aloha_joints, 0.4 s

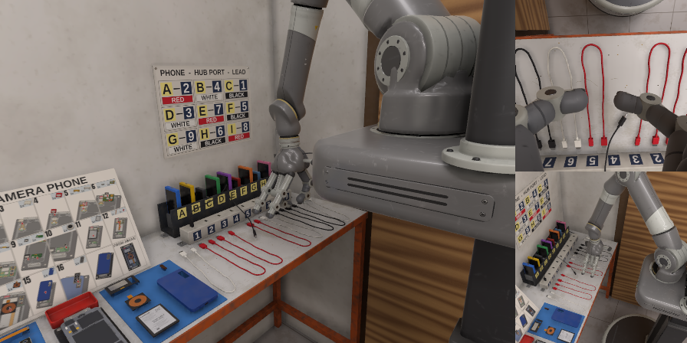R joints 29 42 7 120 -22 27 -101, 444 -170 909, -9 2 -100, 9 100 1, 27, tips 0 -26 158, 30 125 157, 0 24 160, -30 125 157. Torso joints 902. Base. Camera -108 535 1267, 68 -68 -27, -72 -70 -4
[0.510, 0.741, 0.120, 2.099, -0.381, 0.475, -1.769, 0.18, 0.000, -0.026, 0.158, 0.030, 0.125, 0.157, 0.000, 0.024, 0.160, -0.030, 0.125, 0.157, 0.902, 0.000, 0.000, 0.000]

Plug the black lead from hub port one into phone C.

[0.443, 0.878, 0.123, 1.904, -0.280, 0.540, -1.602, 0.18, 0.000, -0.026, 0.158, 0.030, 0.124, 0.156, 0.000, 0.024, 0.160, -0.030, 0.125, 0.157, 0.902, 0.000, 0.000, 0.000]
